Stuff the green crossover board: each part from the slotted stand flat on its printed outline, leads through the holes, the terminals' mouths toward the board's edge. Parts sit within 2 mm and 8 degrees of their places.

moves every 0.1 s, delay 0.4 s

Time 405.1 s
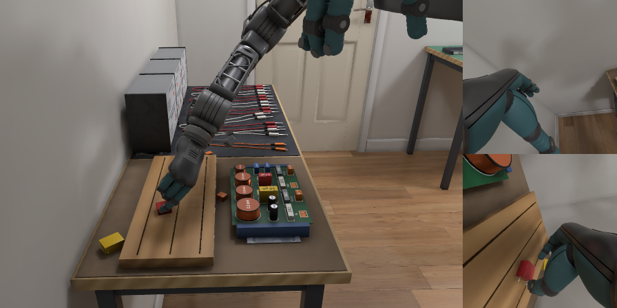C527 R461614420435576500504503400026t515519624i515575625m506543574r490540566e525548522 L529513335499600500590501544096t515512623i521394624m504394625r487393622e618509301

R500499495501519504500
R500499496501519504500
R500500496502519504500
R499499496502520504500
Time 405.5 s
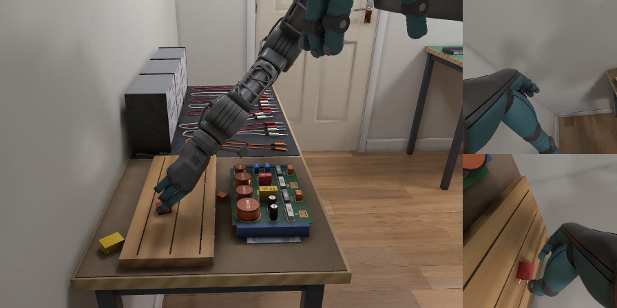C527 R461613420435573520476505403026t515519624i515575625m506543574r490540566e535558512 L529513335499600500590501544096t515512623i521394624m504394625r487393622e618509302

R499499495502519503500e506505468
R499499496502519503500e498501471
R498499498502519504500e492499473
R498500497501520504500
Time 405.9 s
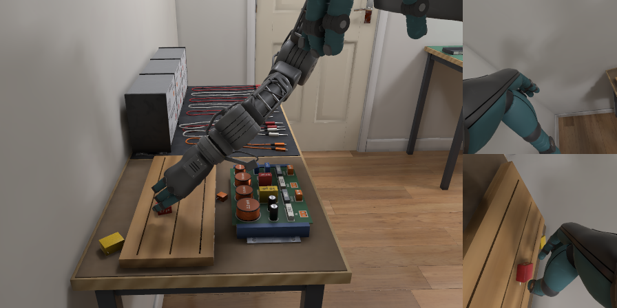C527 R461613419439570538451505413026t515519624i515575625m506543574r490540566e542563500 L529513335499600499590501544096t515512623i521394624m504394625r487393622e618509302

R498499497501520504500
R499499496502519503500
R498499497502519503500
R498499498501518503500
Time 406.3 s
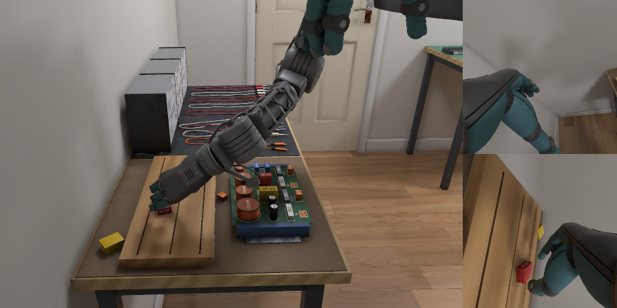C527 R461613419449566555429504430026t515519624i515575625m506543574r490540566e541563488 L529513335499600499590501544096t515512623i521394624m504394625r487393622e618509301

R498500498501516503500
R500503499501511502500e492492480
R500504499501507501500
R499503501501504501500
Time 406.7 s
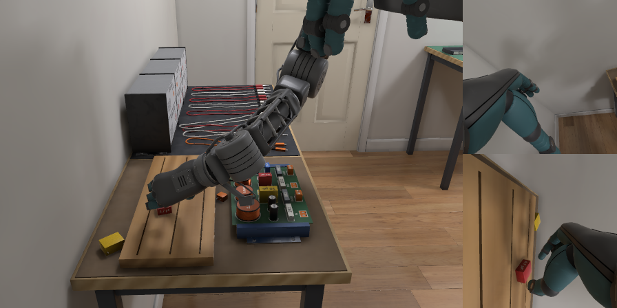C527 R461613418463563568412501452026t515519624i515575625m506543574r490540566e541561474 L529513335499600499590501544096t515512623i521394624m504394625r487393622e618509302

hold
R500500500500500500500
R500500500
hold
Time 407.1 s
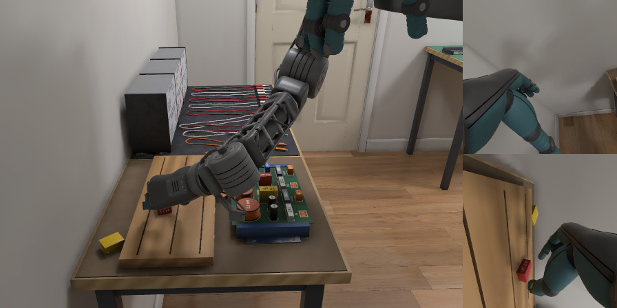C527 R461614418472561574406500465026t515519624i515575625m506543574r490540566e539559468 L529513335499600500590501544096t515512623i521394624m504394625r487393622e618509302

hold
R500506501e496499502
R500511503e493499502
R500513503e493498501
